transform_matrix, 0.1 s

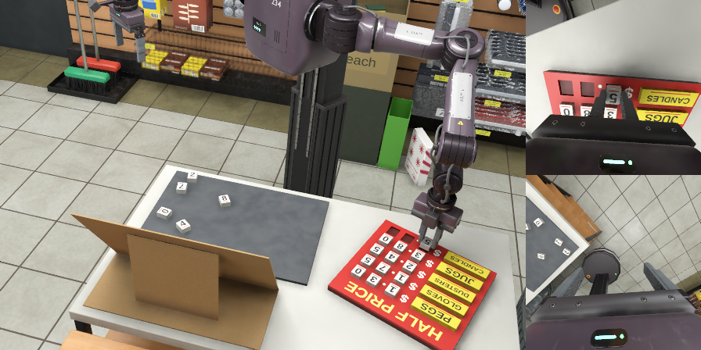R 462 -201 331, 0 0 -100, 0 -100 0, 110. L 108 643 44, 0 0 -100, -24 97 0, 25. Base. Camera 1156 1171 1084, -52 -59 -62, -77 63 5
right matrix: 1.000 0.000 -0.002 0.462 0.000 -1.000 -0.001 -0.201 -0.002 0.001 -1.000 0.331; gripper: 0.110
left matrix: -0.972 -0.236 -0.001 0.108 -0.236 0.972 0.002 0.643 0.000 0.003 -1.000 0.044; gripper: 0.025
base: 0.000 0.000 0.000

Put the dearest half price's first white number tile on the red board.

right matrix: 1.000 0.000 -0.001 0.462 0.000 -1.000 0.000 -0.201 -0.001 0.000 -1.000 0.331
left matrix: -0.972 -0.236 -0.001 0.108 -0.236 0.972 0.002 0.641 0.000 0.002 -1.000 0.044; gripper: 0.015
